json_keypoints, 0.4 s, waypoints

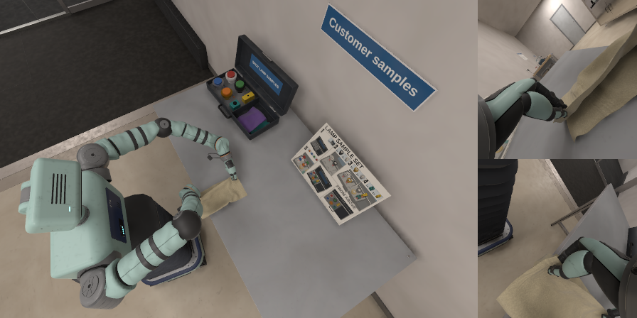R 362 60 41, 19 -33 -93, -11 93 -35, 0, tips 13 36 105, 14 44 105, 3 40 106. L 571 105 44, 6 -34 -94, -16 93 -34, 0, tips 11 -33 105, 19 -39 104, 7 -41 106. Base. Camera 462 -331 1207, 14 41 -90, 94 -34 -2
{"right": {"points": [338.9, 98.7, 152.1, 363.2, 50.3, 44.5, 361.0, 68.9, 37.5], "thumb": [12.6, 35.5, 104.9], "index": [14.2, 43.6, 105.2], "middle": [3.3, 39.9, 106.3]}, "left": {"points": [563.5, 145.3, 157.0, 569.0, 114.2, 40.8, 572.3, 95.7, 47.6], "thumb": [11.5, -32.7, 105.4], "index": [18.7, -38.7, 104.4], "middle": [6.7, -41.1, 105.9]}, "base": [0.0, 0.0, 0.000]}

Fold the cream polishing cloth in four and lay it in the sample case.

{"right": {"points": [334.4, 130.3, 133.4, 359.7, 71.0, 31.7, 358.0, 88.9, 22.9], "thumb": [14.9, 56.8, 95.5], "index": [16.1, 30.7, 99.6], "middle": [4.3, 31.0, 101.1]}, "left": {"points": [557.7, 177.8, 137.3, 565.0, 135.2, 25.0, 568.1, 117.5, 33.7], "thumb": [15.1, -55.7, 96.0], "index": [15.4, -26.1, 98.5], "middle": [4.5, -32.9, 101.4]}, "base": [0.1, -0.1, 0.000]}
